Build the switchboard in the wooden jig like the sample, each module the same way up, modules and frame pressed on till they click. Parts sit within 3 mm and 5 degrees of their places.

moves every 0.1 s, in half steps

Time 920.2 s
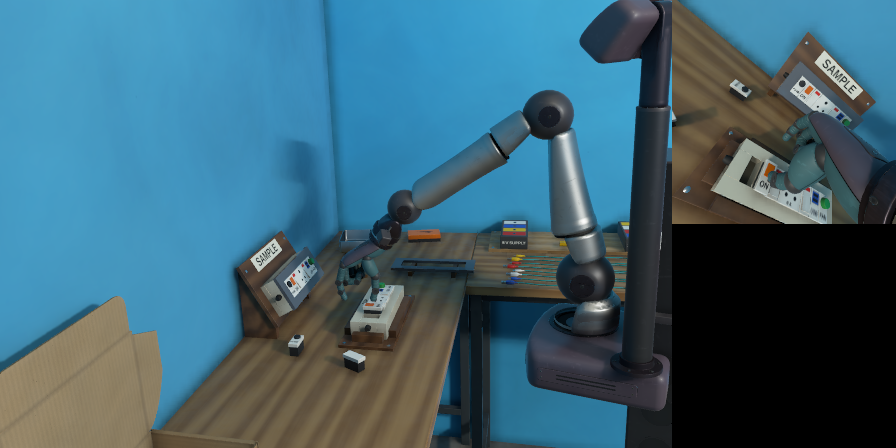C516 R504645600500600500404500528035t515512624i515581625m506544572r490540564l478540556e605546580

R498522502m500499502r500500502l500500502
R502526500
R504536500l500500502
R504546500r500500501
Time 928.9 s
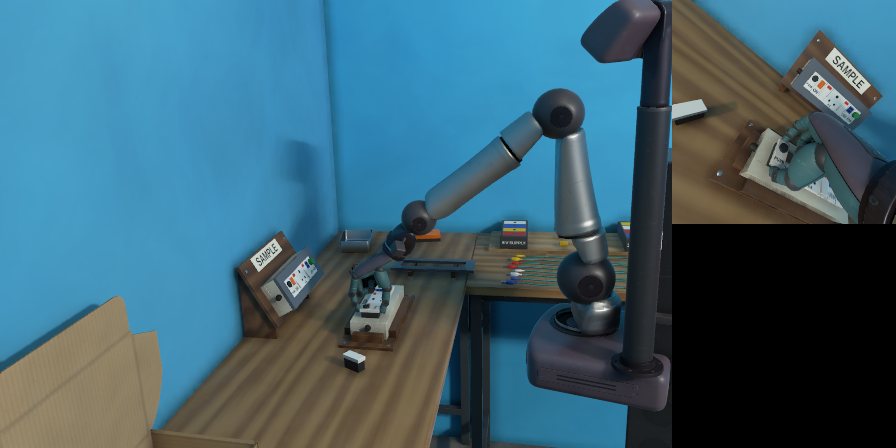C516 R511649592500600499404500529025t516520624i516574626m507545563r489543556l478542551e608545574

hold
hold
hold
hold
hold
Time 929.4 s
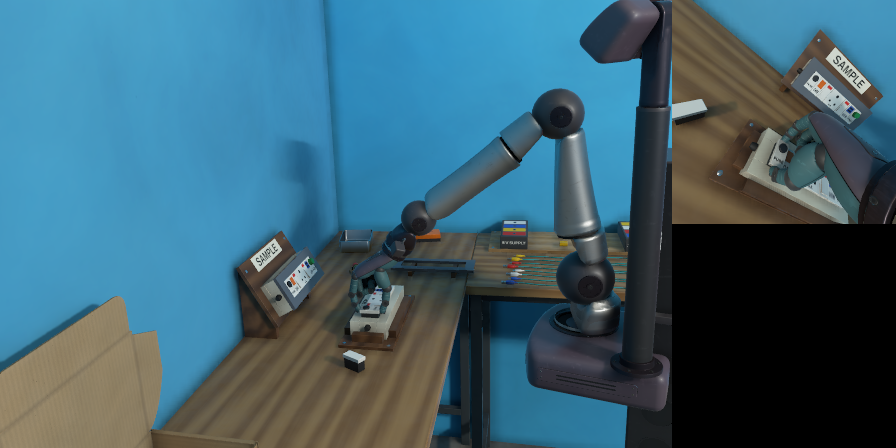C516 R511649592500600499404500529025t516520624i516575626m507545563r489543556l478542551e608545574

R504496502t501508499i500492499
R504492502t500501500i500499500
R504486500t500498500i500502500
R502478500t500499500i500501500
R500468500t500498500i500502500
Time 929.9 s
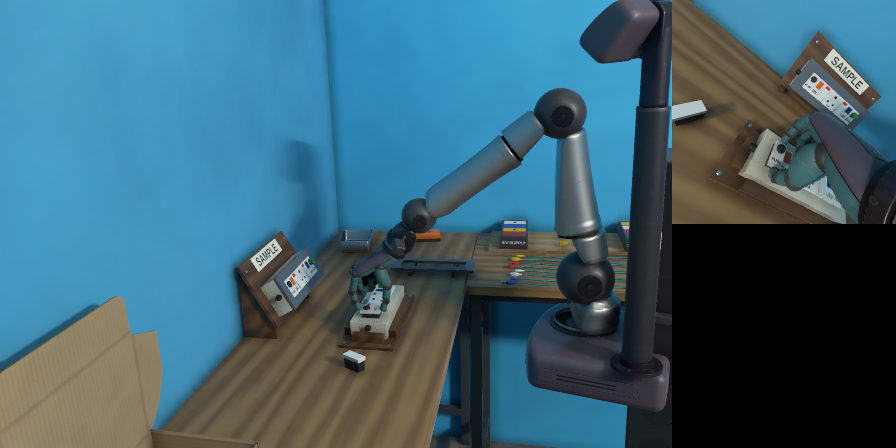C516 R511647592499600499404500529028t516518625i516576626m507545563r489543556l478542551e609544574

R494464503t500494500i500505500m500499502r500499502l500499501
R477470507m500499506r500498504l500499504
R460482513500498498500r501496505l501498506
R452496515m500500506r500498506l500500504
